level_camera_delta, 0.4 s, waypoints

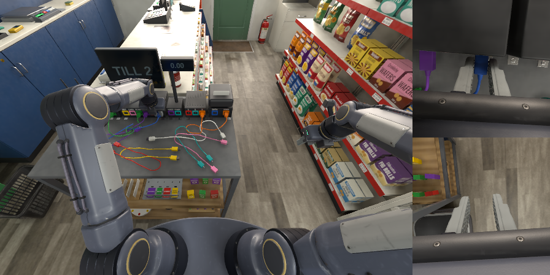R 382 495 368, -1 94 34, 100 0 1, 31. L -249 580 613, 0 94 34, 100 0 0, 19. Base. Head 0 52. Camera 1505, 0 79 62, 100 0 0

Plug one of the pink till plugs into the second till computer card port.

R500500500500501500500 L500491497501500500513 E500499
